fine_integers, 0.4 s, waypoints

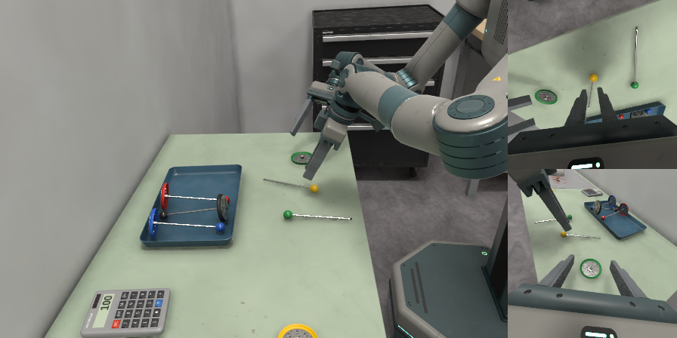R 592 92 70, 42 69 -59, 87 -48 5, 88. L 573 267 61, 41 -4 -91, 7 100 -2, 26. Camera 508 1147 609, 20 -83 -52, -98 -19 -7
59231,9210,7048,-21161,-12848,-11183,8793,57316,26659,6102,850,27195,-424,2581

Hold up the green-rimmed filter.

59844,10234,5659,-21526,-11764,-11132,8793,54793,38349,5944,-1024,28236,119,2581
